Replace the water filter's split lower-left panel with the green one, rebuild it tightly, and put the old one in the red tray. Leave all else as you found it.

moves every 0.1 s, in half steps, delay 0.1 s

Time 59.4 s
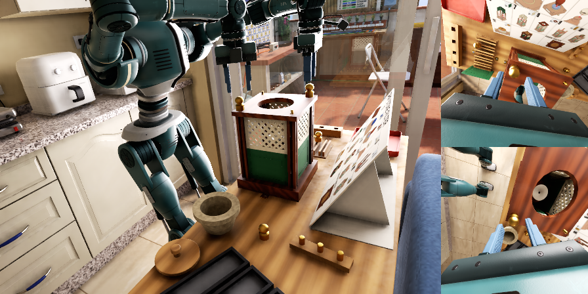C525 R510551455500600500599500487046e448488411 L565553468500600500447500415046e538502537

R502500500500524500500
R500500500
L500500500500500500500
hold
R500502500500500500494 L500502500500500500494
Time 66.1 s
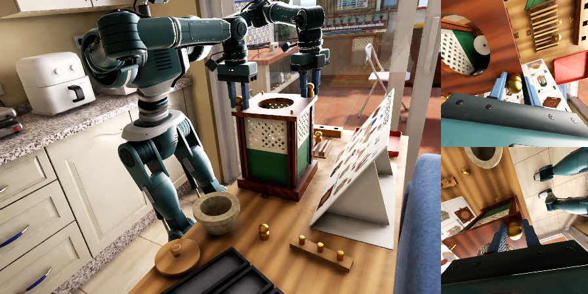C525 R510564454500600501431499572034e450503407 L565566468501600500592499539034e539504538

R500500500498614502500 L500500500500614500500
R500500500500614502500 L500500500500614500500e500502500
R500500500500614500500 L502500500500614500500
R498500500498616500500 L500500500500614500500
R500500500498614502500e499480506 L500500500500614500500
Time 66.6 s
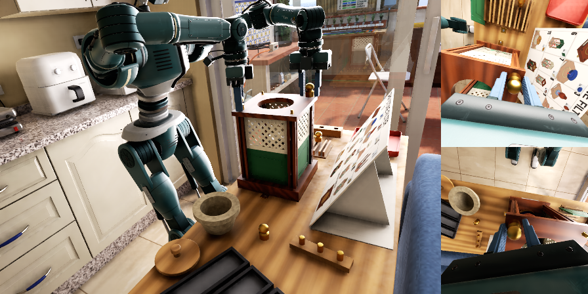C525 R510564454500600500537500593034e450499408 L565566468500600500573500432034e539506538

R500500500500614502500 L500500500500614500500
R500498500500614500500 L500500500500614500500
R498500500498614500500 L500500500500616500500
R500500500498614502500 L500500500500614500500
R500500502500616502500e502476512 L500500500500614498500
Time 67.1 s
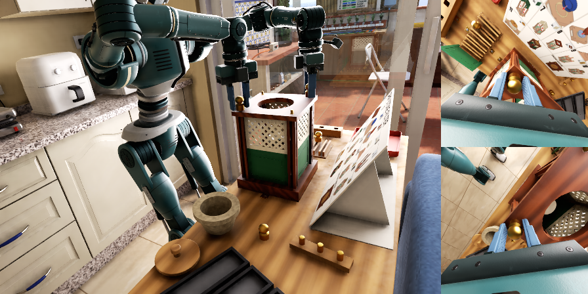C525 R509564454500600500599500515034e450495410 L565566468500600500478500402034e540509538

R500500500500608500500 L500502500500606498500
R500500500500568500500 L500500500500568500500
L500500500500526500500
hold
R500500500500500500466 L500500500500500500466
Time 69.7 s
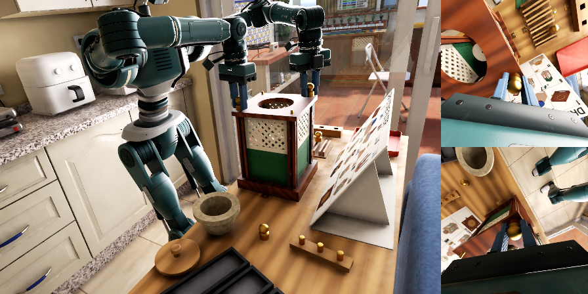C525 R509564454500600499430501571026e451503407 L565566468501600500592500540026e538503538

R500498500502384500500e500508498 L500500498500384500500
R500498500502384500500 L500500500500384500500
R500498500502386500500 L500500500498386500500
R500498500502386500500 L500500500498386500500
R500498500500386500500 L500500500500386500500
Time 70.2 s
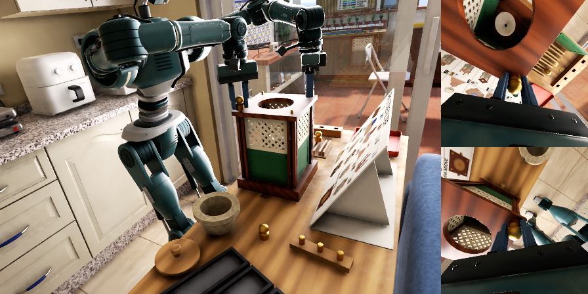C525 R509564454500600501403500476026e451507406 L565566468501600500512500599026e537501537

R500498502500386498500e502504500 L500500500500386500500e492484493
R500498500502384498500 L500500500500384500500
R500498500502384498500 L500500500500386500500
R500498500502386500500 L500500500500386500500
R500498502502394500510 L500500500500392500510
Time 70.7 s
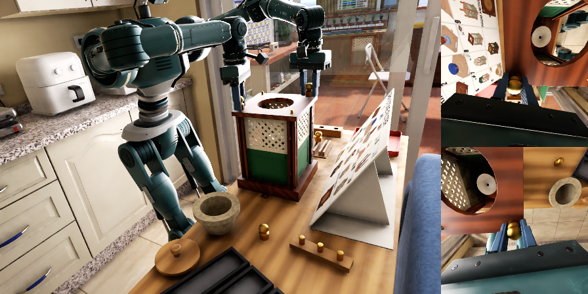C525 R509564454500600500472500404026e451509406 L565566468500600500420500560026e536498536

R500498502502432500508 L500500500500432500508
R500500500502472500500 L500500500500474500500
hold
R500502500500508500500 L502500500500508500500
R500500502500548500500e500490502 L500500500500546500500
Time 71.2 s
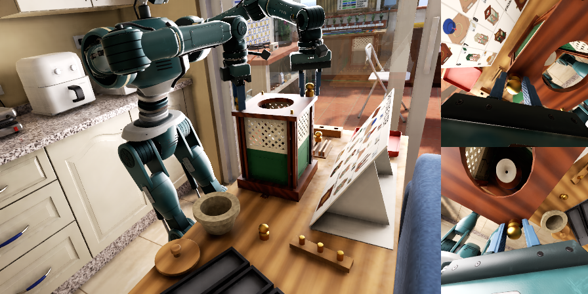C525 R509564454500600501523501403034e451511406 L565566468500600500401500513034e535497535

R500500502500588500500 L500500500500588500500
R500500500498610502500 L500500502500610500500
R500500498500614502500 L500500500500614500500
R500500500500614500500e498484502 L500500500500614500500
R498500500500614500500 L502500500500614500500
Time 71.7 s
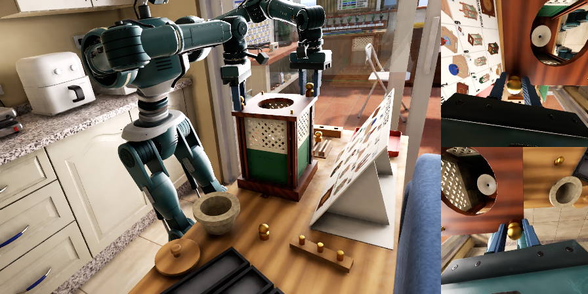C525 R510564454500600501443500418034e451508406 L565566468500600500444500583034e537500536

R498500500500614502500 L500500500500614500500
R500500500500616502500 L500500500500616500500e503506504
R502500500498616500500 L500500500498614498500
R500500500498614500500 L500498500498614500500
R500500500500614500500 L500500500500614500500
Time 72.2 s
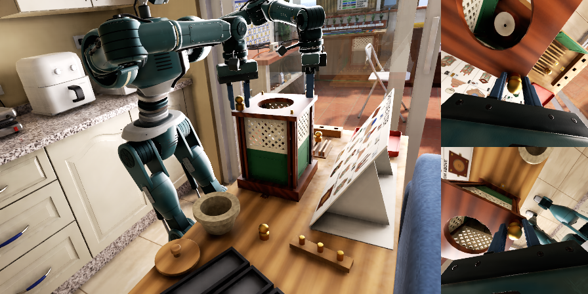C525 R510564454500600500400500498034e451506406 L565566468501600500533500594034e538501537

R500500500500614502500e498484502 L500500498500614500500
R500500500500616502500 L500502500500616498500
R500500500500614500500 L500500502500614498500
R500500500498614500500 L500500500500614500500
R500500500498614502500e499482504 L500500500500614500500
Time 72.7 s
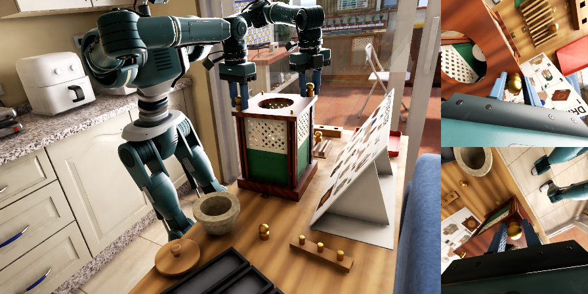C525 R509564454500600500457500590034e450502407 L565566468501600500600499509034e539505538

R500500500500614502500 L500500500500614500500
R500500500500614500500 L500500502500614500500e500502500
R500500500498614500500 L500500498500614500500
R500500500498614502500 L500500498500614500500
R500500500500614502500e499480506 L500500500500614500500
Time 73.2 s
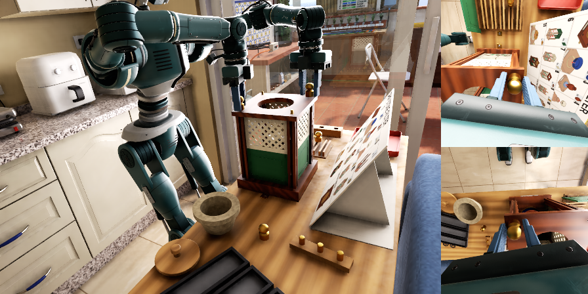C525 R509564454500600500556500583034e450498408 L565566468500600500558500418034e539507538

R500500500500614500500 L500500502500614500500
R498500500498614500500 L500500500500614498500
R500500500498614502500 L500500500500614498500
R500500500500614502500 L500500500500616500500
R500500500500606500500 L500500500500606500500
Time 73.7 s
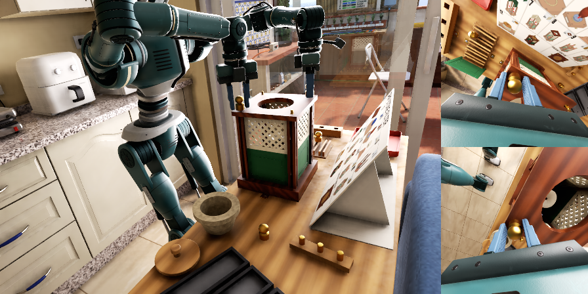C525 R509564454500600500600500504034e450494410 L565566468501600500469500405034e540508539

R500500500500568500500 L500502500500568500500
R500500500500528500500 L500500500
R500500500 L500500500500504500500
R500500500500500500466 L500500500500500500466
L500500500
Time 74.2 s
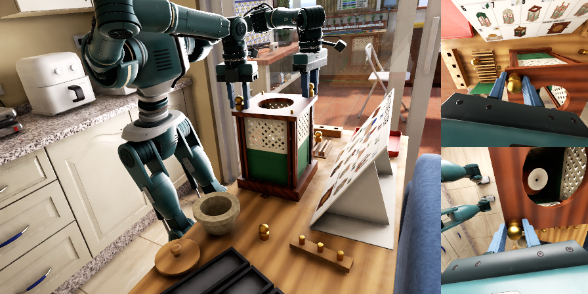C525 R509564454500600500589500454034e450492410 L565566468500600500426500433033e540509539

hold
hold
hold
hold
R500500500500454500500e502502500 L500500500500454500500
R500500500500406500500 L500500500500408500500
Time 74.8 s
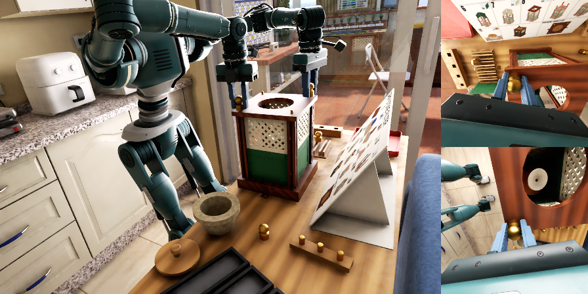C525 R510564454500600500589500455026e450492410 L565566468500600500426500433026e540509539

R500500500500388500500 L500500500500388500500
R500500500500386500500 L500500500500386500500e498488498
R500500500502384498500 L500500500500384500500
R500500500502384498500 L500500500500386502500
R500500500502386498500e499512496 L500500500500386502500
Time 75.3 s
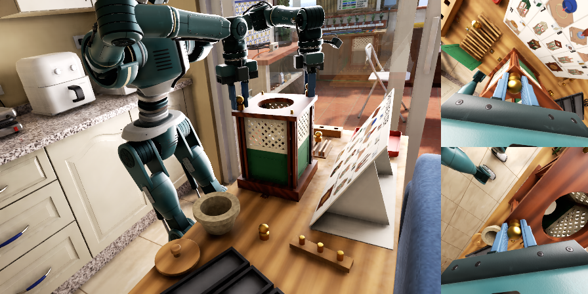C525 R509564454500600500589500546026e450497409 L565566468501600500511500401026e539507538

R500498502502386500500 L500500500500384500500
R500498502502386498500 L500500500500386500500
R500498500502386498500 L500500500500386500500
R502498500502386498500 L500500500500386500500
R502498502502386500500 L500500500500386502500e496488499
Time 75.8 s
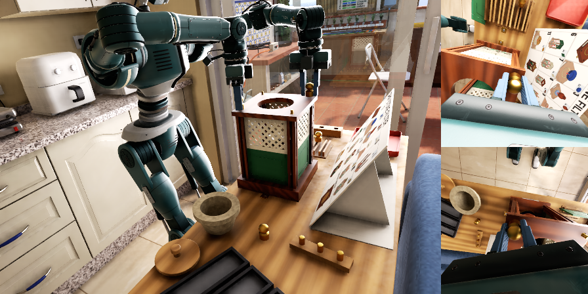C525 R509564454500600499506501600026e450501408 L565566468501600500591499459026e539506538

R502498502502386500500 L500500500500386502500
R500498502504384499500e497512495 L500500500500384500500
R500498500504384499500 L498500500500384500500
R498498502504384499500 L500500500498384500500
R500498502502386500500e500508498 L500500500498386500500
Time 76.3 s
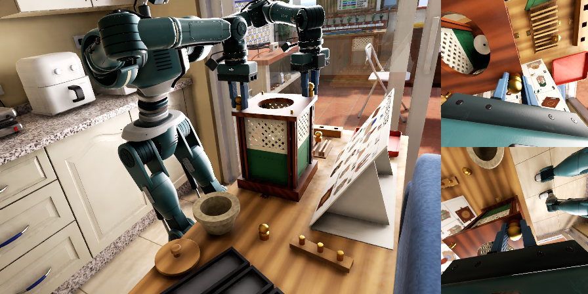C525 R510564454500600499416500555026e451504407 L565566468501600500581499558026e538503537

R500498502502386500500 L500500500498386500500
R500498500502386500500 L500500500498386502500
R500498500502386500500 L500500498500386502500
R500498500502384500500 L500500498500386500500e491484498
R500498500502384500500 L500500500498384500500
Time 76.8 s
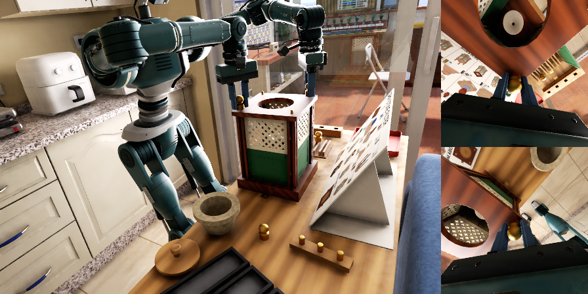C525 R510564454500600500410500456026e451508406 L565566468500600500491500600026e537501537

R500498502502386500500e500506498 L500500500498386500500
R500498502502386500500 L500500500500386500500
R500498502502384500500 L500500500500384500500
R500498500502392500510 L500500500500392500510
R500498500502432500508 L500500500500432500508
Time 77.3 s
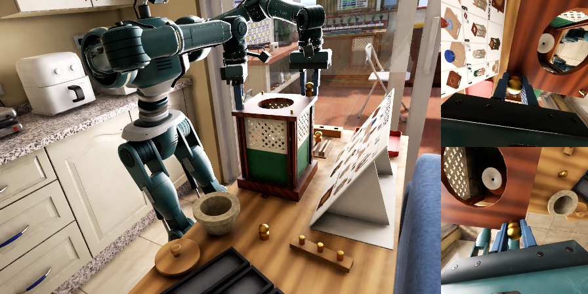C525 R510564454500600500503500400026e451511406 L565565468500600500406500533026e535497535

R498500500502474500500 L500500500500474500500
hold
R500500500500508500500 L500500500500508500500
R500500500500548500500e500492502 L500500500500546500500
R500500500500588502500 L500500500500588500500
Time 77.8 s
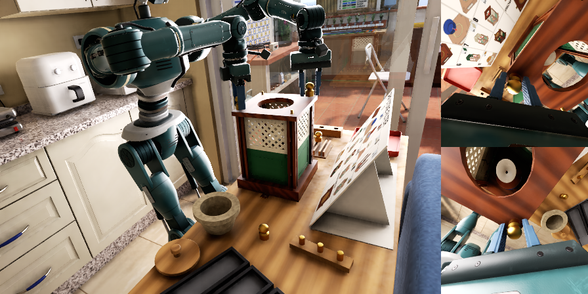C525 R509563454500600500521500402034e451511406 L565566468500600500401500515034e535497535

R500500500500610502500 L502500502500610498500
R500500500498614500500e498488500 L500500500500614498500
R500500500498614500500 L500500500500616500500
R500500500500614500500 L500500500500614500500
R500502500500614502500e498490500 L500500500500614500500
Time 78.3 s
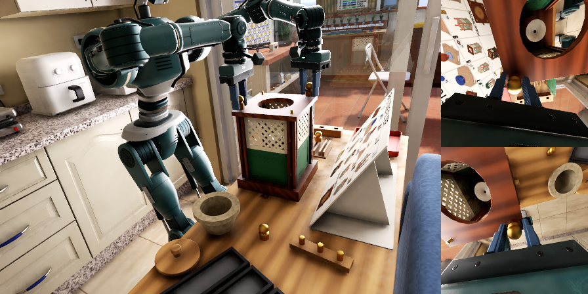C525 R509563454500600500435500424034e451508406 L565565468501600500453500588034e537500537

R500500500500616502500 L500500500500614500500
R500500500500614500500 L500500500500614500500
R500500500500614500500e498486502 L500500500500614498500e502504502
R500500500500614500500 L500500500500616500500
R500498500498616502500 L500500500500614500500
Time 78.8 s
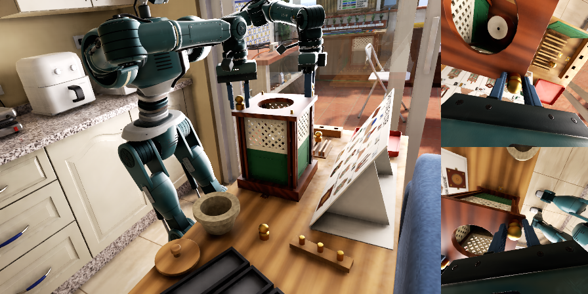C525 R510564454500600501404500528034e450505406 L565565468501600500561500579034e538503537

R500500500500614502500 L500502500500614500500
R500500500500614500500e499484504 L500500500500616500500
R500500500498614500500 L500500500500614500500
R500500500498616502500 L500500500500614500500
R500500500500616502500 L502500500498614500500
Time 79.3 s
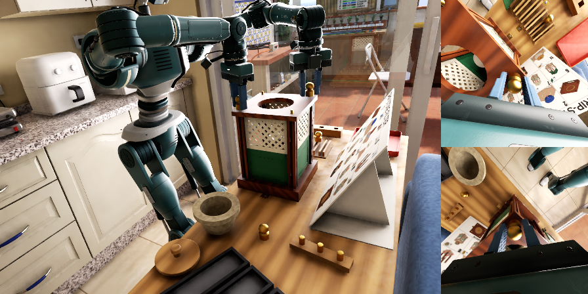C525 R510563454500600500476500597034e450501407 L565566468500600500599500488034e539506538

R500500500500614500500 L500500500500614500500
R500500500498614500500e499480506 L500500500500614498500e502500502
R498500500498614502500 L498500500500614500500
R500500500500614502500 L500500502500614500500
R500500500500614500500 L500502500500616500500
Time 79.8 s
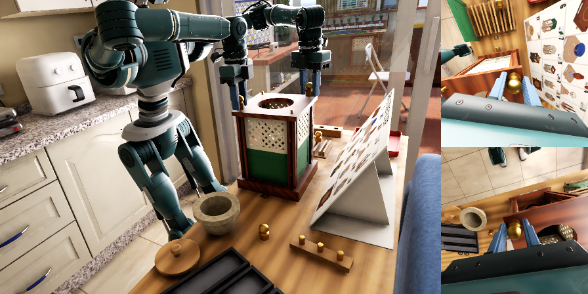C525 R509564454500600500572500570034e450497408 L565565468500600500540500408034e539507538

R500500500500614500500e500478508 L500500500500616500500
R498500502498614502500 L500498500500614500500
R500500500498616502500 L500498500500614500500
R500500500500608502500 L500502500500606500500
R500500500500568500500 L500502498500568500500
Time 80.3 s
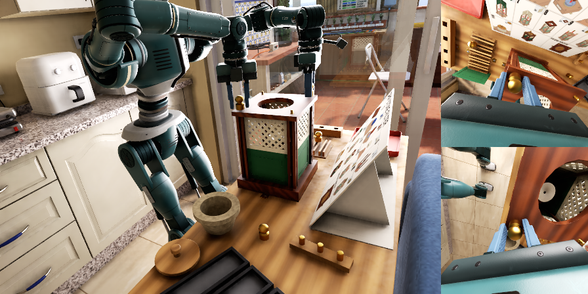C525 R509564454500600500599500484034e450493410 L565565468500600500450500413034e540509538

R500500500500526500500 L500500500500528498500
R500500500
R500500500500500500466 L500498500500500500466
R500500500
hold
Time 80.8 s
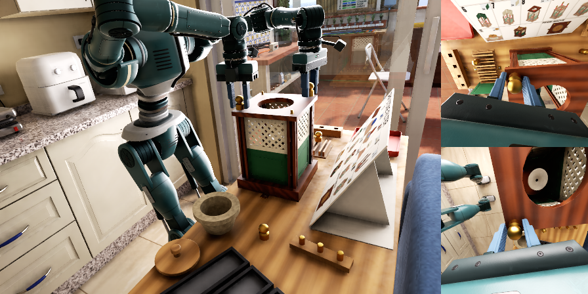C525 R509564454500600500589500455032e450492411 L565566468501600500426500433032e540509539

hold
hold
hold
R500500500500454500500 L500500500500452500500
R500500500500408500500 L500500500500406500500
R500498500500386498500 L500500500500388500500e498488498
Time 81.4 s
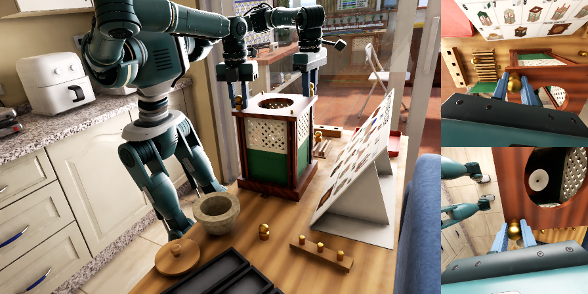C525 R509564454500600500594500466026e450493410 L565565468500600500435500424026e540509538

R500498500502386498500 L500500500500386500500
R500498500502386498500e499514494 L500500500500384500500
R502498500502386498500 L500500500500386500500
R502498500502384498500 L500498500498386500500
R502498500502384498500 L500498500498386500500
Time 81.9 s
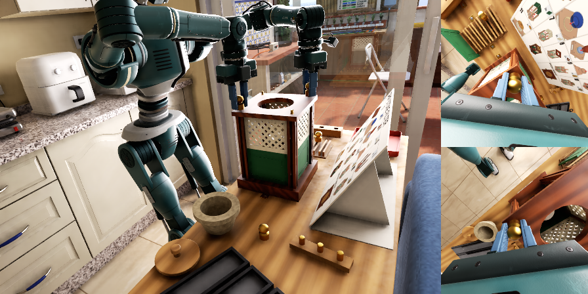C525 R509564454500600500571500571026e450498408 L565565468500600500541500409026e539506538

R500498502502386498500 L500498500500386500500
R500496502502386498500e499512496 L500498500500384500500
R500496502502386498500 L500498500498384500500
R500496502502384500500 L500498500498386500500
R500496502502384500500e499510496 L500498500500386500500e496486499
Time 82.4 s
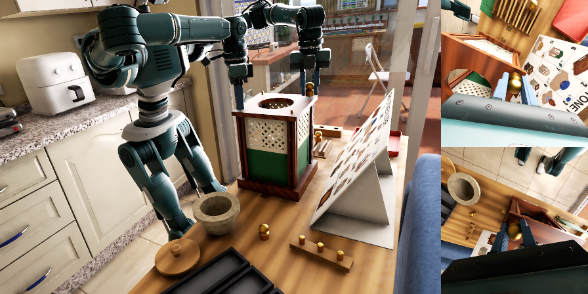C525 R509563454500600499475501597026e451502407 L565565468500600500599500489026e539505538

R500496500504384499500 L500498500500384500500
R500496500504386499500 L500498500500384500500
R498496502502388500500 L500496500500386500500
R498496502502386500500 L500496500500386500500
R498496500502384500500e500504500 L500496500500386500500
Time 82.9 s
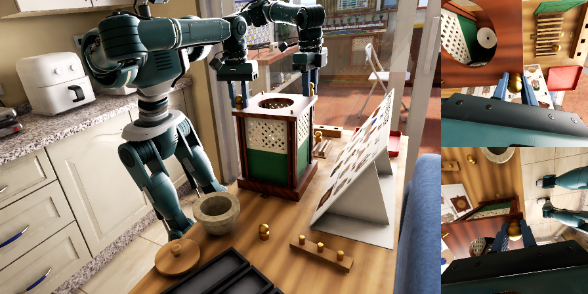C525 R510563454500600500407500537026e451505406 L565565468500600500567500574026e538503537

R500498500502384500500 L498498500500384500500e493484497
R500500500500386500500 L498500500500386500500
R500500500500386500500 L500498500500386500500
R500498500500386498500 L500500502500386500500
R500498500500386498500 L500498500500386500500
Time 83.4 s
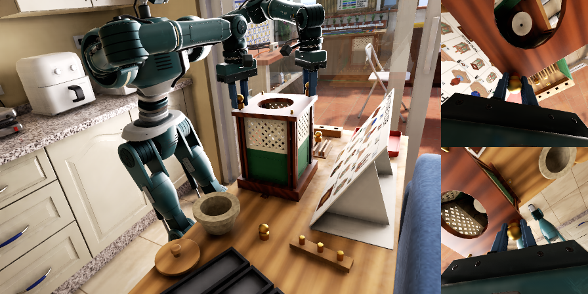C525 R510563454500600501421500439026e451507406 L565565468501600500471500596026e537499537

R498498500500384500500 L500498500500386500500
R498500500500384500500 L500498500500386500500
R500500500500394500500e500502500 L500498500500392500500
R500498500500432500500 L500498500500430500500
hold
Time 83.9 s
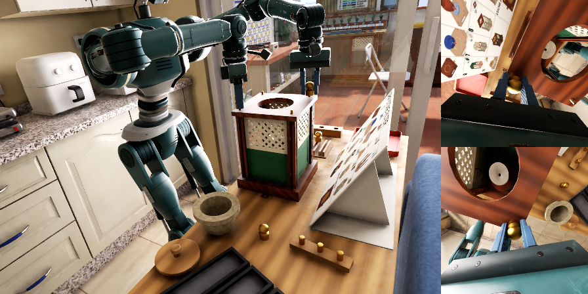C525 R509563454500600500518500402026e451510406 L565565468501600500402501518026e535497535

hold
R500500500500500500500
hold
R500498500 L500498500
R500484500 L498484500
R500466498 L500464502
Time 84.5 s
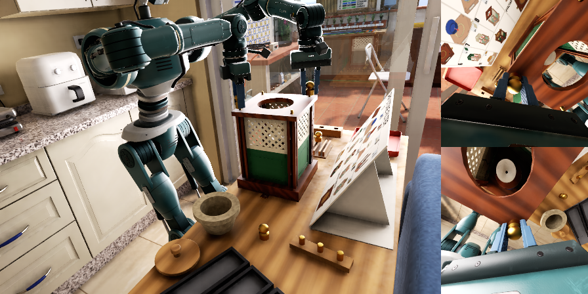C525 R510562454499600500523500403026e451510406 L565564468501600500401501514026e535496535

R497444486500504500500 L507442515500506500500
R495432468500508500500 L516432529500514500500e497464527
R491450438500514500500 L528452554500524500500e510470547
R486484413500520500500 L537484572500532502500e521488563
R485510399500526500500 L543508579500536502500e525500568
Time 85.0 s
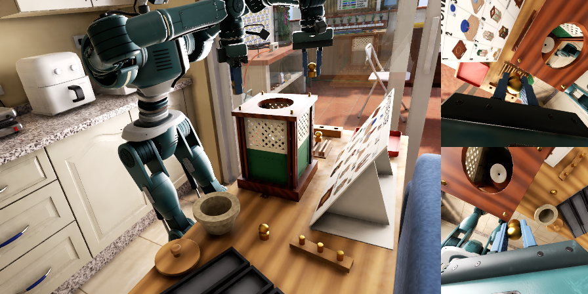C525 R508550442500600501513501401026e444505403 L570552479501600500404500529026e537490545

R487520399500528500500 L542514573500538500500
R493540407498528500500 L534526564500538500500
R502560420498528500500 L526540554500538500500
R512580440498528500500 L521558541500538500500
R516592458500528500500 L514570530500538500500
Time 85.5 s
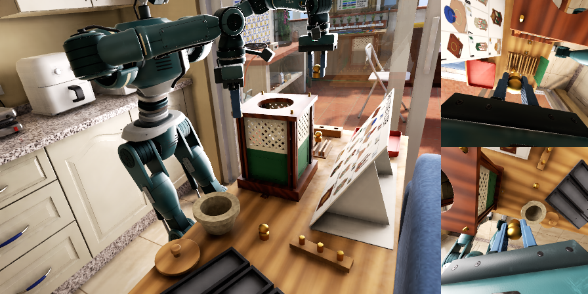C525 R507560421500600501490500400026e435510398 L578559494500600500418500557026e541492557

R518598470500526500500 L506582519500536500500
R521598475500524500500e515538503 L503588514500536498500
R522598477500524498500e518536507 L502592510500538498500
R522600477498524498500e520536508 L500594510500538500500
R519602476498524500500 L500594510500538500500
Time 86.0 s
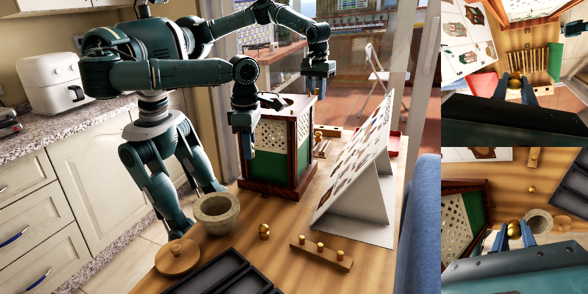C525 R512586413500600501467500406026e438521399 L579582498500600500443500582026e545502561

R521598475500524500500 L502592510500536500500
R520596477500522498500 L502594508500534500500
R516598480500520498500 L499598506500532500500e501548485
R512594487500514498500 L501594504500524498500
R507584492500508500500 L501588504500516498500
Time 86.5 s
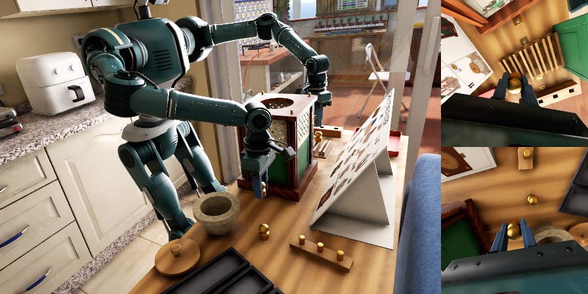C525 R517615407500600501448500414026e446535404 L579610501500600500472500596026e546519557

R504566497500504500500 L498570502
R502542498 L500546500498502500500
R500520500 L500520500
hold
hold
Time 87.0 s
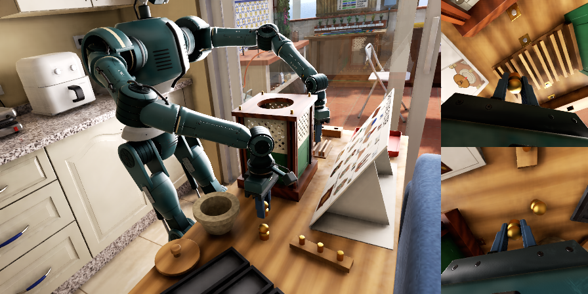C525 R518626406500600501447500415026e449541407 L579621501500600500476500597026e545527555

hold
R500510500 L498512502
R500522500 L497522505502500500500
R500526500 L497526505
R500522500 L498522502
R498518498 L500518502500500498500
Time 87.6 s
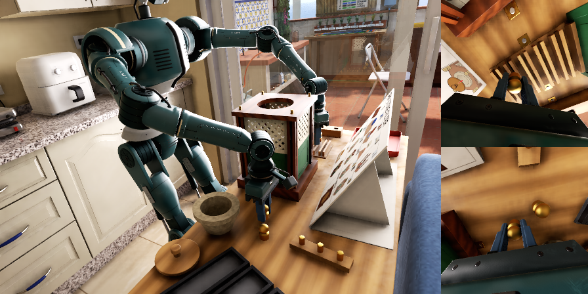C525 R518629406500600501447500415026e449543408 L579624502500600501476499597026e545529554

R500516500500500500514 L500516500500500498514
hold
hold
L500500500
hold
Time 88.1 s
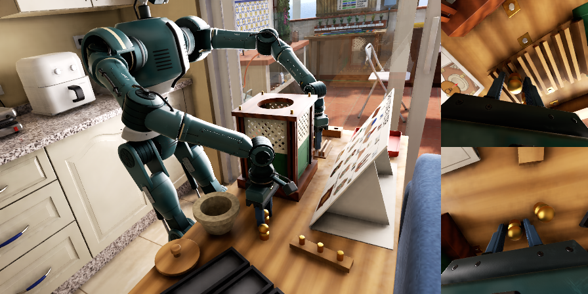C525 R518632406500600501447500415040e450545409 L579628502501600501476500597040e545531554

hold
R500484500 L500490500500504500500
R500462500 L500476500500510500500
R500430500 L500454500500518500500
R500406500 L500440502500524500500
R499392504 L500426502500530500500
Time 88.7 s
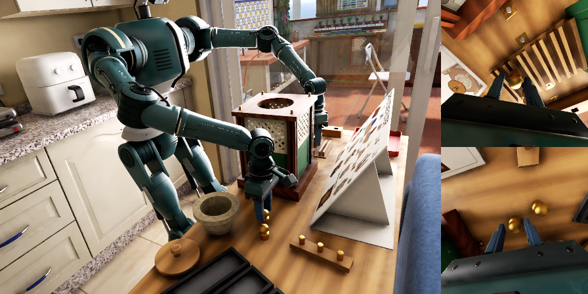C525 R518622406500600500447500415040e447538405 L579621502501600500485500599040e546525557

R498390509500500500520 L499424504500532502500
R497390513 L495422507500532500500
R495392515 L495424513500532500486
R495390517 L492424518500532500500
R494390520 L490426522500532502500
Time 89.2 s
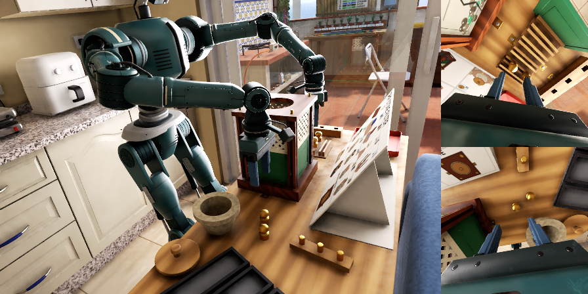C525 R517596409500600500447500415060e443527401 L578603503501600500511500599034e547515563

R496390519 L489426525500532502500e496454538
R496394521 L489426525500532500500
R503398534 L489424525500532500500
R511408551 L489426527502532502500
R524434575e539464522 L489426525502532502500
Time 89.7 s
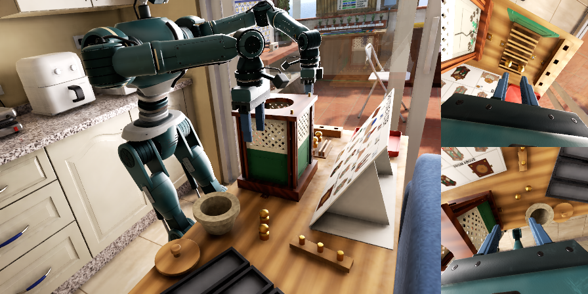C525 R516567415500600500447500415060e442515400 L575583509501600499539500592026e545504574

R535462591e551472530 L489428525500532500500
R541486598e563484538 L491430524500530500500
R540500594 L492434522500528500500
R532508573 L493452516500522502500
R522506546 L494470509502514502500
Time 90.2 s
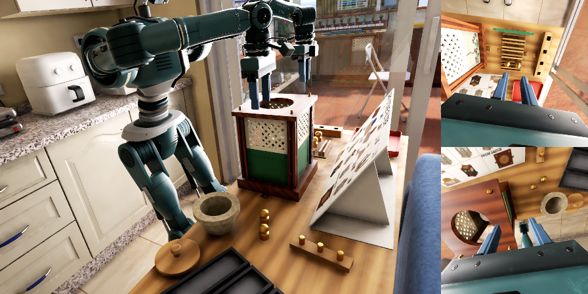C525 R524558438500600500447500415060e455509409 L572564516501600499564500577026e542497583

R511502522 L496486503
L498496500500502500500
hold
hold
R500512500
